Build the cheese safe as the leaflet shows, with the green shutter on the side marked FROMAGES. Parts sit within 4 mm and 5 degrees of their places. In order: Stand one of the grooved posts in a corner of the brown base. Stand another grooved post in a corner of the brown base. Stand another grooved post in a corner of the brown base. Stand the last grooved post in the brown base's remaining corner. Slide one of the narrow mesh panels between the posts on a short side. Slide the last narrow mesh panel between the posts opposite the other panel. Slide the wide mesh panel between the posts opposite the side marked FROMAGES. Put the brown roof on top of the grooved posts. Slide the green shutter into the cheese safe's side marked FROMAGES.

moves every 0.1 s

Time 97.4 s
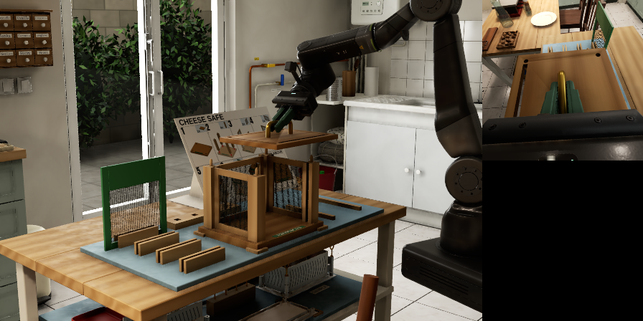C512 R520565660443556440428502569012e618485645

R468499463
R475503470501500501500
R483507479501500501500
R493510490
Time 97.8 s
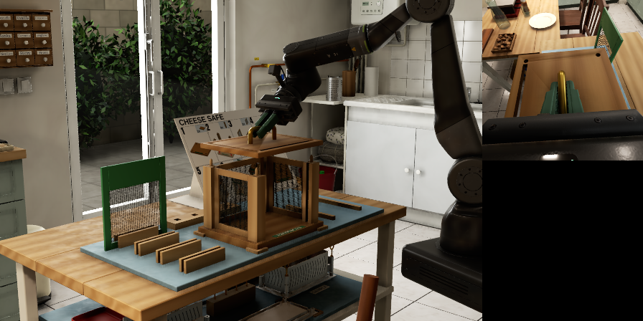C512 R510567648443557441428500569012e614485642

R499510498
R502506502
hold
R502499500
hold
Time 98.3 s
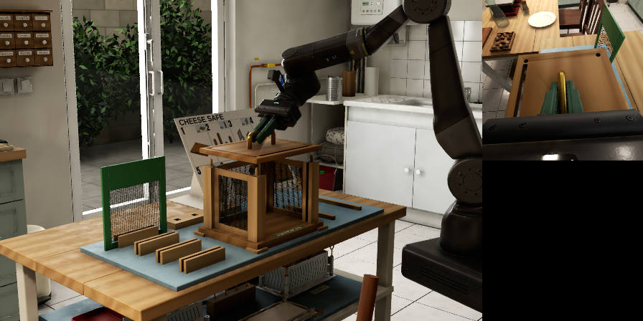C512 R510570649443557441428500569012e612486643

hold
hold
R502498501
R503498501
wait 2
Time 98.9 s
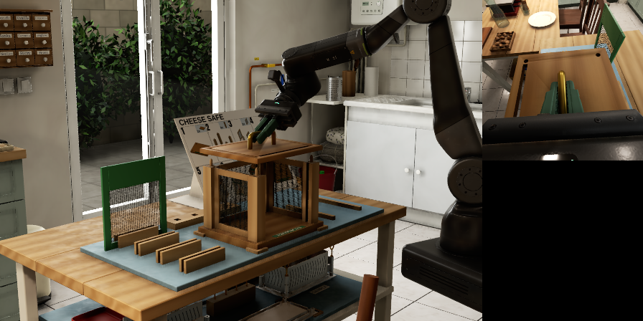C512 R510570649443557441428500569012e612486643

hold
R502503500
R502508499500499500500
R501511500
R501511500
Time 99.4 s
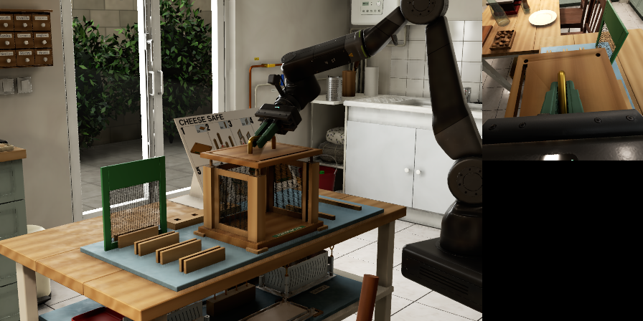C512 R510573649443557440427500569012e610487644

R502512500
R502512500
R502507500
hold
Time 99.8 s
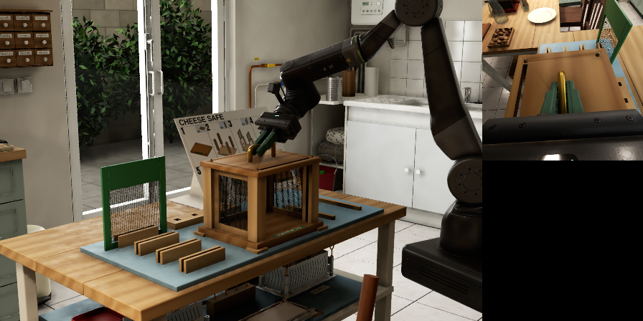C512 R510578649443557440427500569012e608488645

hold
hold
R502501500501500500520
hold
hold
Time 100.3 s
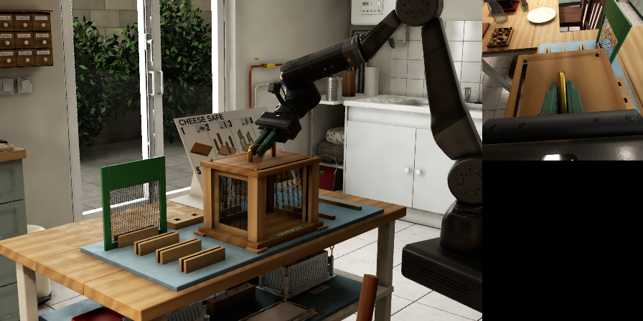C512 R510578649443557441428499569022e608488645

R502501500500500499500
R501499499
hold
R502495501
